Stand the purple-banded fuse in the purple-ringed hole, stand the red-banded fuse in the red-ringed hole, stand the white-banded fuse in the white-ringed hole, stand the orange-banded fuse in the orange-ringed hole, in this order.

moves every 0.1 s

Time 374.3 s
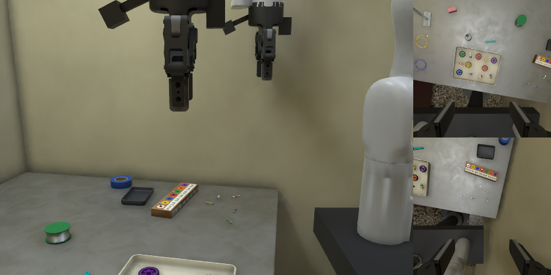C514 R530523463500600500501500600085e597426425 L491523369500600500501500600085e545446312

hold
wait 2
Re497500496
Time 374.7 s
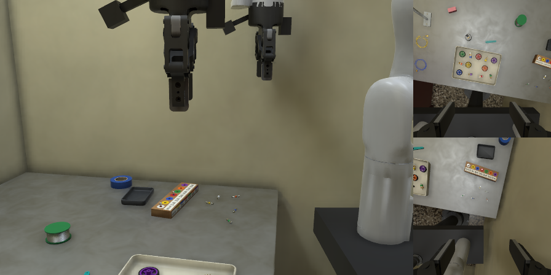C514 R530523463500600500501500600085e597426425 L491523369500600500501500600085e545446312

hold
Re497500495
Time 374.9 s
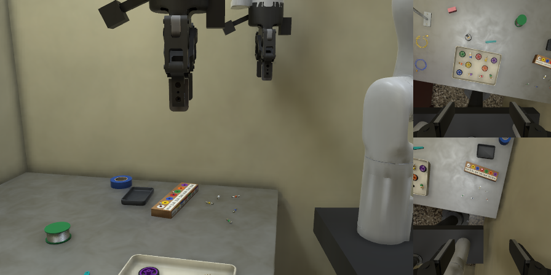C514 R530523463500600500501500600085e597426424 L491523369500600500501500600085e545446312

hold
Re497500494
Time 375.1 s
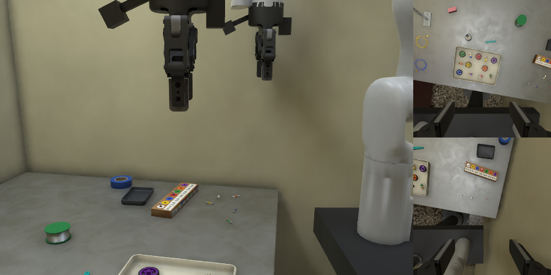C514 R530523463500600500501500600085e596426423 L491523369500600500501500600085e545447312

hold
Re497500494
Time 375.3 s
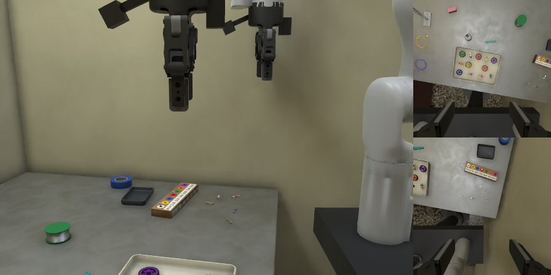C514 R530523463500600500501500600085e596426422 L491523369500600500501500600085e545447312

hold
Re496501493
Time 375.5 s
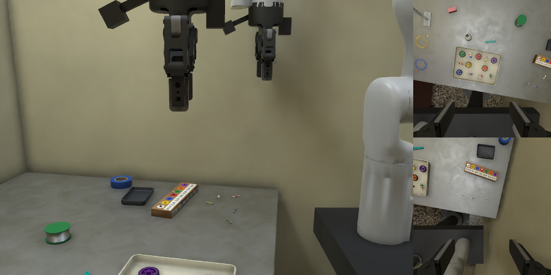C514 R530523463500600500501500600085e595426421 L491523369500600500501500600085e545447312

Re494501491
hold
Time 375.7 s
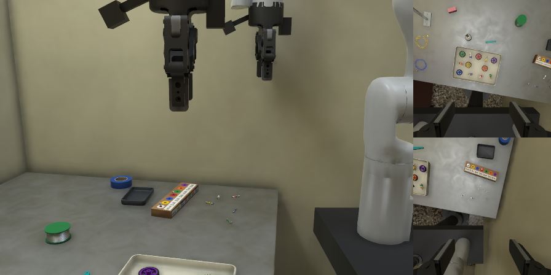C514 R530523463500600500501500600085e594427419 L491523369500600500501500600085e545447312

Re495501492
Re492501489
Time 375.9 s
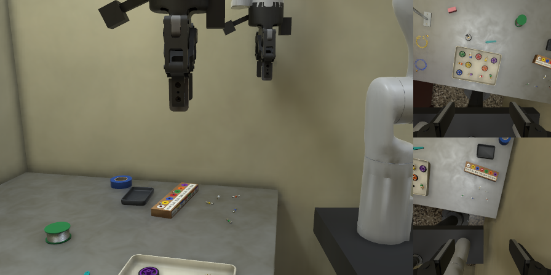C514 R530523463500600500501500600085e593427418 L491523369500600500501500600085e545446312

Re492501489
Re492502489
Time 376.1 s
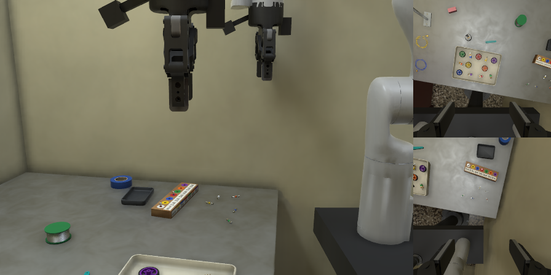C514 R530523463500600500501500600085e591427415 L491523369500600500501500600085e545446312

Re490502487
Re489503486
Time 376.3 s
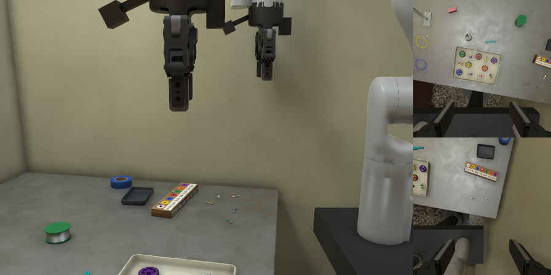C514 R530523463500600500501500600085e589428412 L491523369500600500501500600085e545446312

Re487503485
Re485504484
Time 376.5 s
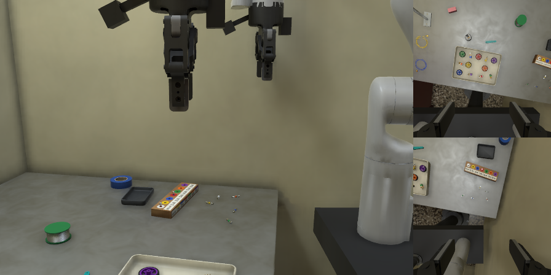C514 R531523463500600500501500600085e586428409 L491523369500600500501500600085e545446312

Re483505483
Re481506482
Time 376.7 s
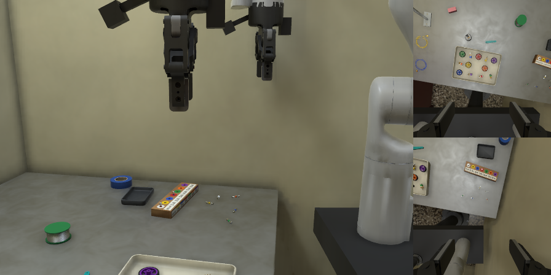C514 R530523463500600500501500600085e582429405 L491523369500600500501500600085e545446312

Re480507482
Re479508482
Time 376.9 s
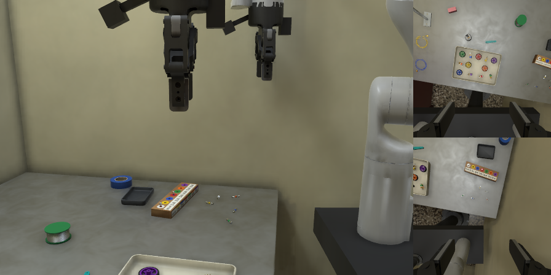C514 R530523463500600500501500600085e578431401 L491523369500600500501500600085e545446312

Re477509483
Re476510484
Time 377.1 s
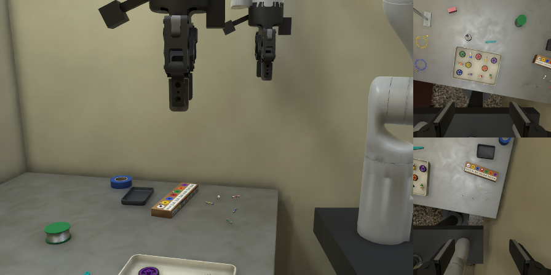C514 R530523463500600500501500600085e573433397 L491523369500600500501500600085e545446312

Re476511485
Re475512486
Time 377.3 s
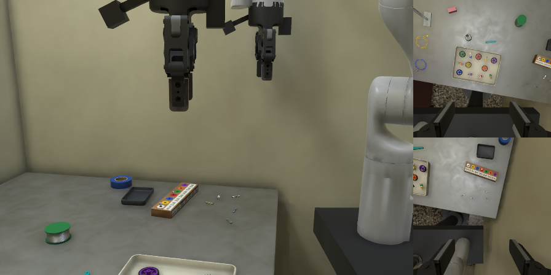C514 R530523463500600500501500600085e568435394 L491523369500600500501500600085e545446312

Re474513487
Re473514488
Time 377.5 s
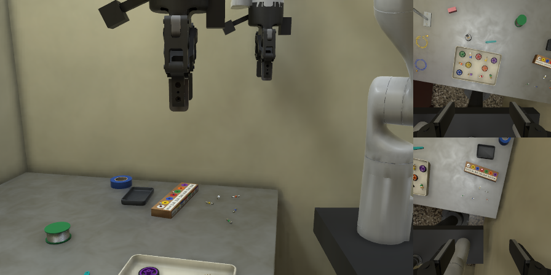C514 R530523463500600500501500600085e562438391 L491523369500600500501500600085e545446312

R499501500500501500460e473514490 L500500499
R491504500500506500460e473514493 L500500487
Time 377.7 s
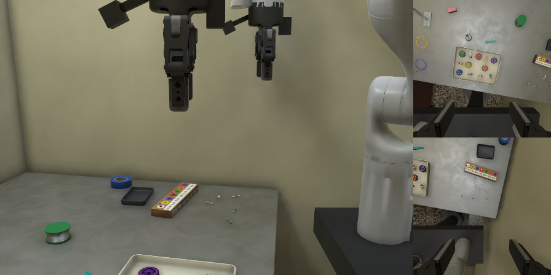C514 R530523463500600500501500600085e556441388 L491523368500600500501500600085e545446312

R480508501500512501460e472514496 L500500472
R472517500500516502500e469517497 L499499458
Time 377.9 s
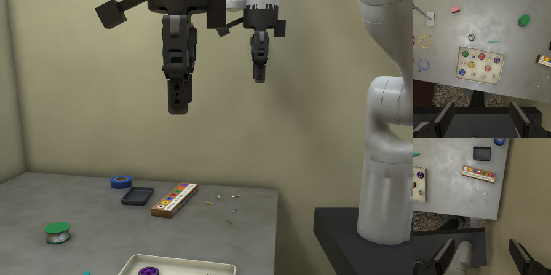C514 R526525463500600500510500599082e549445388 L491523362500600500501500600085e547443307

R469525501501517503460e467520495 L500500452
R476522500501513503460 L499499448
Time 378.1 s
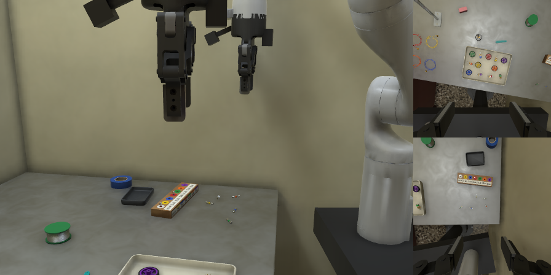C514 R519530463498600501523500597056e541449387 L491524352500600500501500600085e550439300

R487513500500508502460 L499499448
R493508501500505502473 L500499448
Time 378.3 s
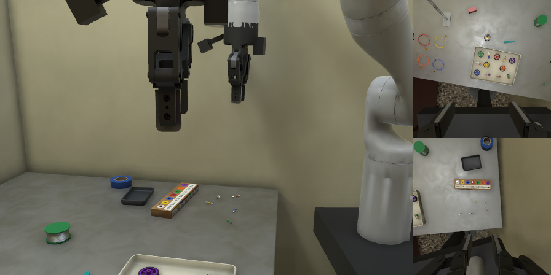C514 R516533463497600501530500595027e538452386 L491524340500600500501500600085e553436293

R493508500500504502500 L500499449
R492509500501504501500 L500499448
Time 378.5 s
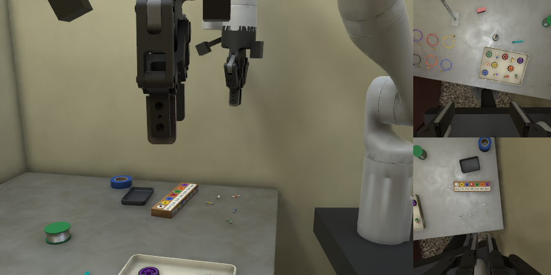C514 R515535463496600501532500595014e536453386 L491524332500600500501500600085e557433287

R491510500501505501500 L500500449
R490511500500506501500 L500500457
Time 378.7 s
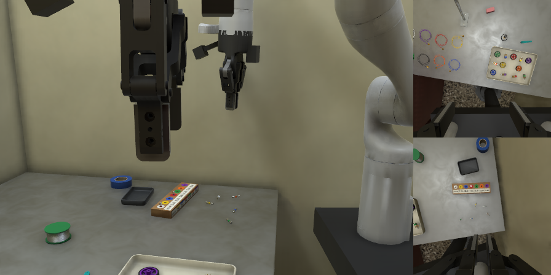C514 R513537463496600502535500594014e534455385 L491523320500600500501500600085e560431281

R488513500500507501500 L500500469
R482521500501510501500 L499499483
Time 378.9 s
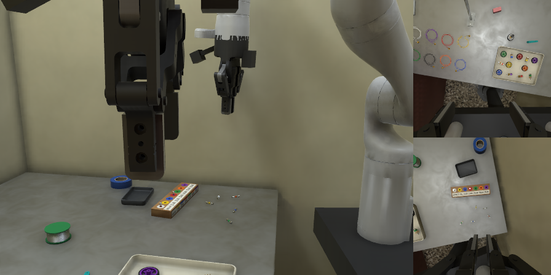C514 R511539463495600502540500592014e531457385 L491523311500600501501499600085e562430278

R475529500501514502500e471532492 L500500494
R469538501501518503500e464542491
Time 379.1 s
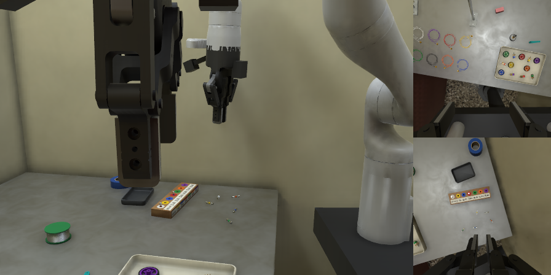C514 R506545463495600503548500588014e524464384 L491523308500600500501500600085e562430278

R466543500502520503500
R465546501502520503500
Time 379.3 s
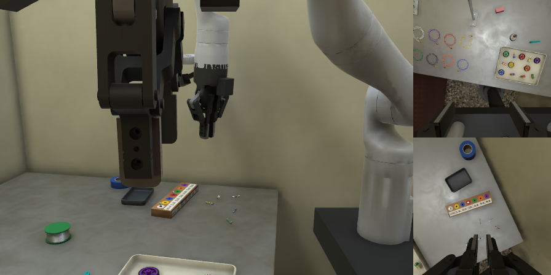C514 R499554463494600505560500580014e517475382 L491523309500600500501500600085e562430278

R466547500502520503500 L500500500
R468547501502519503500
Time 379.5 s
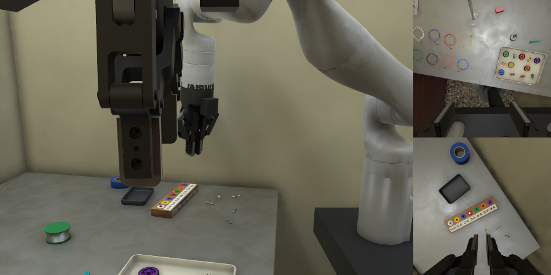C514 R489567464494599508575499566014e511485380 L491523309500600500501500600085e562430278

R470546500502516503500
R477540500502513502500
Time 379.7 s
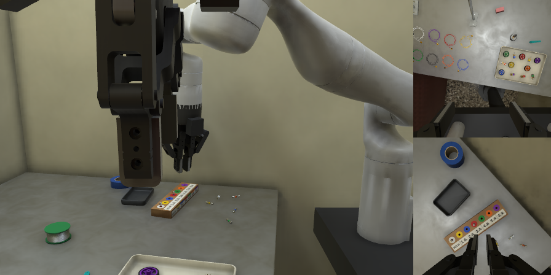C514 R482577464494599511583499556014e506495379 L491523309500600500501500600085e562430278

R485531499501509501500
R492517500
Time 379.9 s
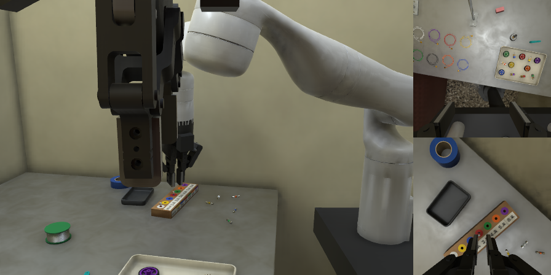C514 R479584464494599512587499550014e504502378 L491523309500600500501500600085e562430278

R497506501
hold
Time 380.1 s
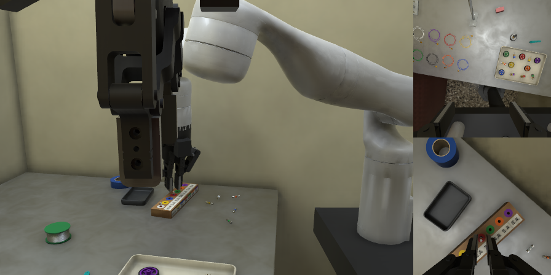C514 R478586464494599512587499549014e504503378 L491523309500600500501500600085e562430278

R500500499500500501500
hold
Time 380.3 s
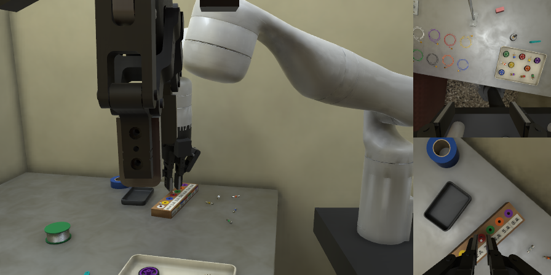C514 R478586464494599512587500549014e504503378 L491523309500600500501500600085e562430278

hold
R499502500
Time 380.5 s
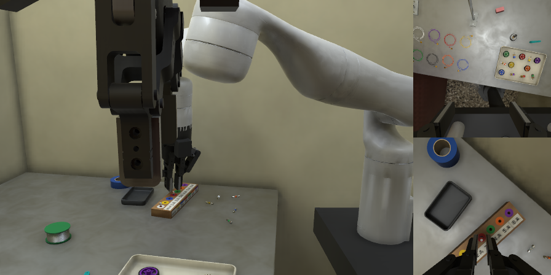C514 R478586464493599512587500549014e504503378 L491523309500600500501500600085e562430278

R499505500
R499506501
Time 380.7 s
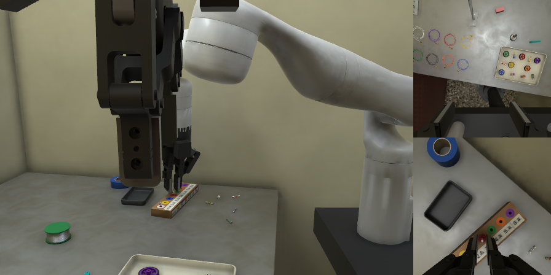C514 R478587463493599512587500549014e504503378 L491523309500600500501500600085e562430278

R500505501
R500503500
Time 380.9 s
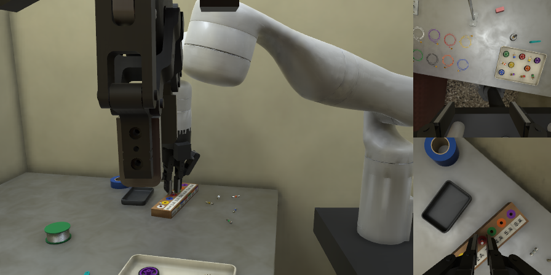C514 R478588464493599512587500549014e504504378 L491523309500600500501500600085e562430278

hold
hold
R499500500500500500492
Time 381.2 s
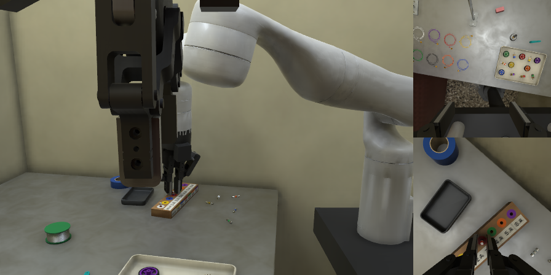C514 R478588464493599512587500549014e504504378 L491523309500600500501500600085e562430278

hold
R500500500
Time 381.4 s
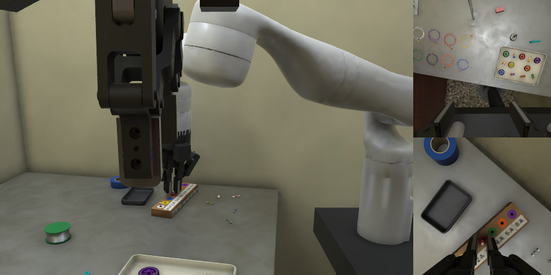C514 R478588464493599512587500549014e503504378 L491523309500600500501500600085e562430278

hold
hold
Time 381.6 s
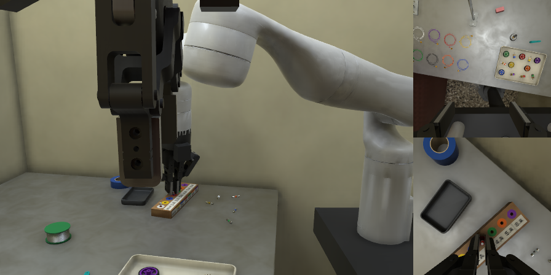C514 R478588464493599512587500549004e503504378 L491523309500600500501500600085e562430278

hold
hold
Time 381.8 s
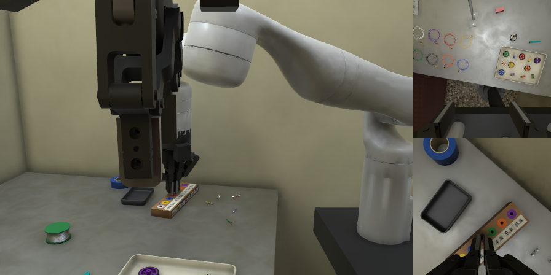C514 R478588464493599512587500549004e504504378 L491523309500600500501500600085e562430278

R500500500500500500497
hold
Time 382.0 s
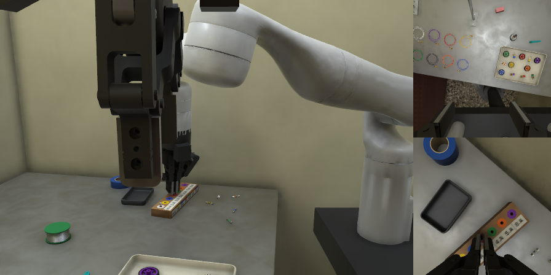C514 R478588464493599512587500549004e504504378 L491523309500600500501500600085e562430278

hold
R500497500
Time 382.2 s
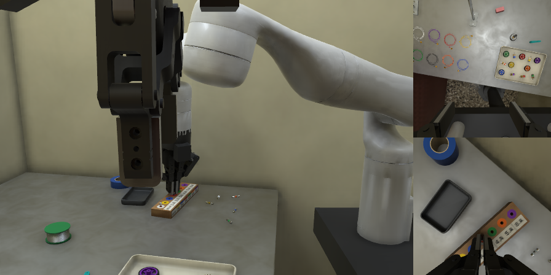C514 R478588464493599512587500549003e504504378 L491523309500600500501500600085e562430278

R500494500
R500490500
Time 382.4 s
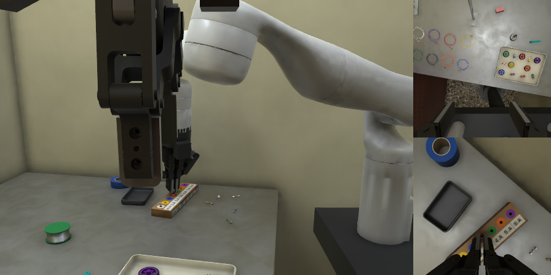C514 R478587464493599512587500549003e504504378 L491523309500600500501500600085e562430278

R501490502
R503491510
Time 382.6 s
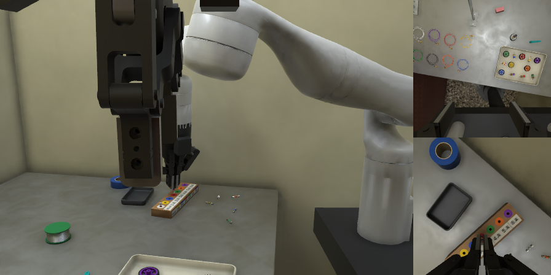C514 R478584464493599512587500550003e504502378 L491523309500600500501500600085e562430278

R506493520
R510497530
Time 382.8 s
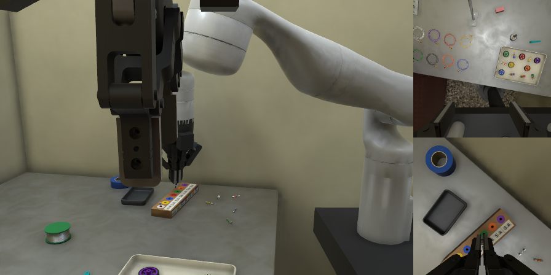C514 R480583470493599512587500549003e503500382 L491523309500600500501500600085e562430278

R512502534
R510505528
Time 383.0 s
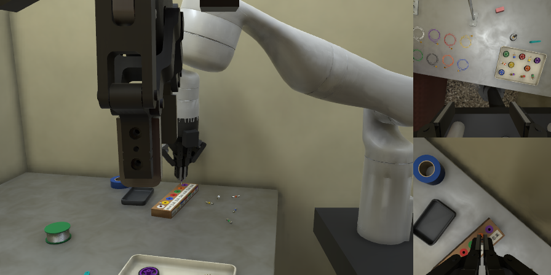C514 R482584478493599512587500549003e499500389 L491523309500600500501500600085e562430278

R506505518
R503504509
